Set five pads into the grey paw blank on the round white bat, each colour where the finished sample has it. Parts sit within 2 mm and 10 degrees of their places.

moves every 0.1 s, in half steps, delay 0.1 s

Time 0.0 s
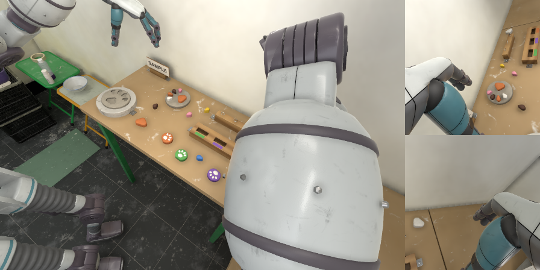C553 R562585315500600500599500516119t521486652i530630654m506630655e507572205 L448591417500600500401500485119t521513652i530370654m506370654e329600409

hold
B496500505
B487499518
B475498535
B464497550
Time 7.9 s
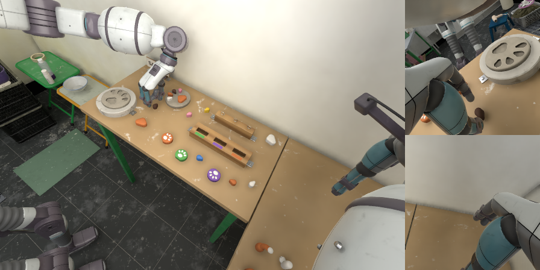C553 R591585292500600501587499550119t521486652i530630654m506630655e494558196 L462641395500600500566500575021t522471653i523414655m508446593e375578419

L501524502e502490503
L500518500
L499512498
L500510500
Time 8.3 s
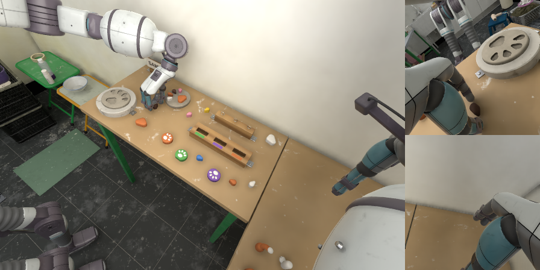C553 R591585292500600501587499550119t521486652i530630654m506630655e494558196 L462646395500600500566500575021t522471653i523414655m508446593e376576420

hold
Lt499500500
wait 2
L500500500
L500498500
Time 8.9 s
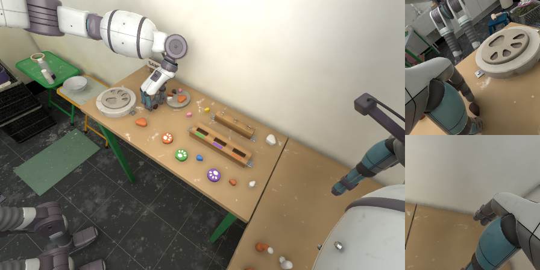C553 R591585292500600501587499550119t521486652i530630654m506630655e494558196 L462646395500600500566500575021t522471653i523413655m508446593e376576420

L500496500500498500500
Lt500498500i500501500
Lt500495500i500505500
Lt500492500i501508500
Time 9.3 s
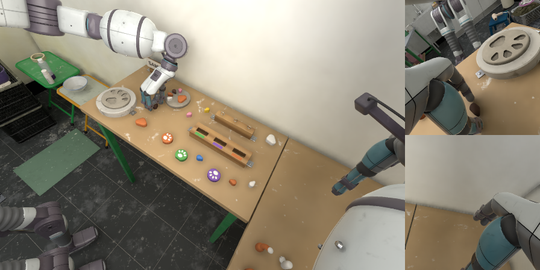C553 R591585292500600501587499550119t521486652i530630654m506630655e494558196 L462646395500600500566500575019t521470653i523414655m508446593e375576420

Lt500490500i501510500
Lt500498500i500502500
Lt501495499i501505499m500500497
Lt501492497i501508497m500501496
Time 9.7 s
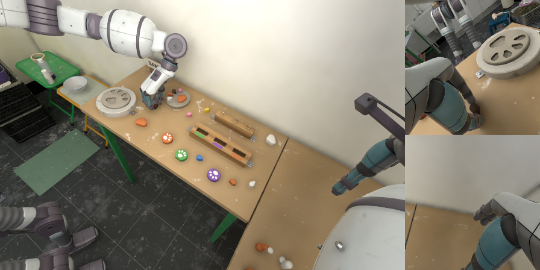C553 R591585292500600501587499550119t521486652i530630654m506630655e494558196 L462646395500600500566500575010t521463654i523420655m508446593e375576420

hold
Lt500491498i501509498m500500496
Lm500500496
Lm500500496
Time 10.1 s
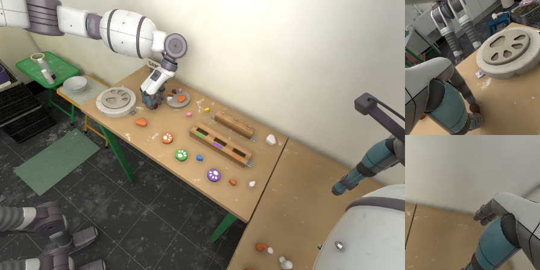C553 R591585292500600501587499550119t521486652i530630654m506630655e494558196 L462646395500600500566500575008t521462653i523421655m509446587e375576420

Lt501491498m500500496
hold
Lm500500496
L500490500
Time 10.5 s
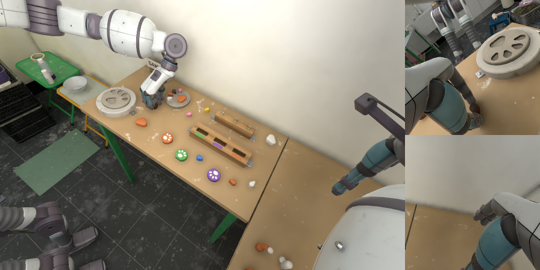C553 R591585292500600501587499550119t521486652i530630654m506630655e494558196 L462646395500600500566500575008t521462653i523421655m509446582e375576420

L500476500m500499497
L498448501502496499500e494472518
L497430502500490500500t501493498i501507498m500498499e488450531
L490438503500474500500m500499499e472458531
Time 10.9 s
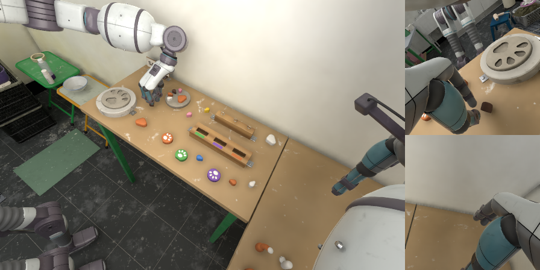C553 R591585292500600501587499550119t521486652i530630654m506630655e494558196 L462638395501600501564499577000t522454651i525429653m509445579e375573422

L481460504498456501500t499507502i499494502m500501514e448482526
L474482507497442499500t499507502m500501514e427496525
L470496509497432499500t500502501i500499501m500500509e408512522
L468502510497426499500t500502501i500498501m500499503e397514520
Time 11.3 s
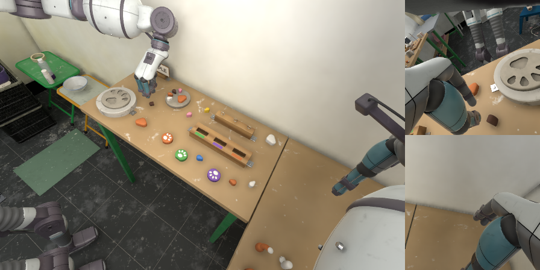C553 R591585292500600501587499550119t521486652i530630654m506630655e494558196 L458630396500600501533499594003t522459652i524425654m509446591e364567428

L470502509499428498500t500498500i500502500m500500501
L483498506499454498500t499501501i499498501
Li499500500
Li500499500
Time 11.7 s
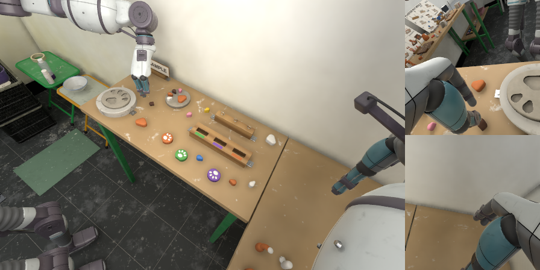C553 R591584292500600501587499550119t521486652i530630654m506630655e494558196 L453630398500600501493499600003t521459653i524425655m509446593e346568431

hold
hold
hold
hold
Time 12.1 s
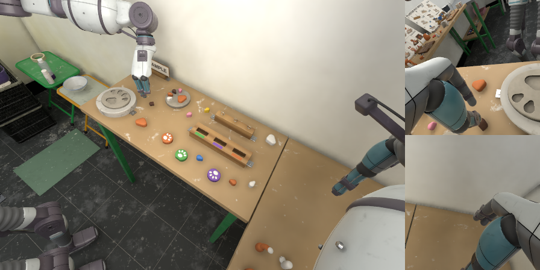C553 R591585292500600501587499550119t521486652i530630654m506630655e494558196 L453630398500600500493500600003t521459653i524425655m509446593e346568431

Lt510496500i499491502m500500503
Lt540480493i499464501m499495526
Lt558459477i504428487m496452559
Lt551442458i508417469m497387543
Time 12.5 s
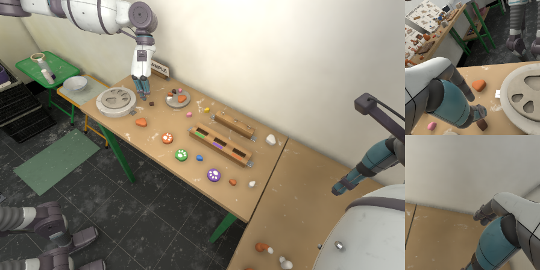C553 R591585292500600501587499550119t521486652i530630654m506630655e494558196 L453630398500600500493500600008t561441647i523386656m507438626e345568431

Lt518436448i511440467m497378507
Lt494452459i511470477m502420478
Lt491476477
Lt491492494i504499500m502499498
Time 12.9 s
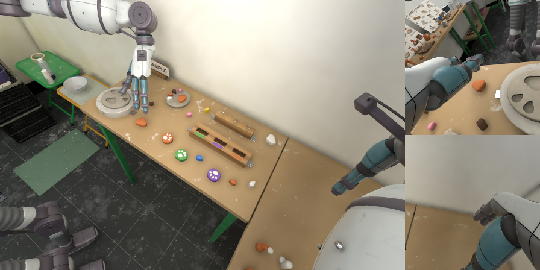C553 R591585292500600501587499550119t521486652i530630654m506630655e494558196 L453630398500600500493500600035t581378595i535326623m505319635e345568431

Lt498506509i503510510m501544522
Lt489515519i503525520m501608508
Lt479523521i502532522m501623455
Lt472522515i501522514m501579429
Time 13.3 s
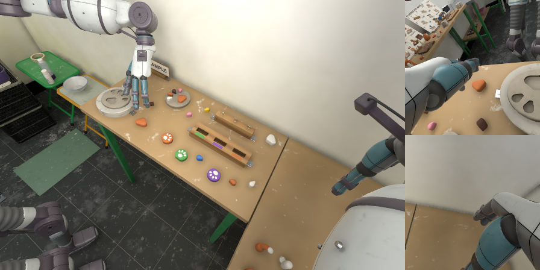C553 R591585292500600501587499550119t521486652i530630654m506630655e494558196 L453630398501600500493500600000t571385607i540342638m507400653e346568431

Lt479511505i501511506m501525447
Lt488504499i500508504
Lt497504501m500500492
Lt499504502m500499493
